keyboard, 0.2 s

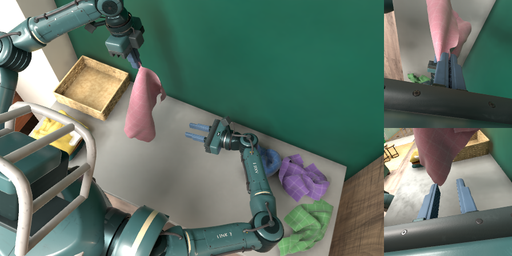R 41 972 525, -90 24 36, 37 0 93, 29. L -128 707 598, 19 98 -8, 39 0 92, 2. Base. Camera 1911, 4 88 48, 100 -5 0

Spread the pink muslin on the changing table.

R> a6 f12 w2 i1 j2 L> x2
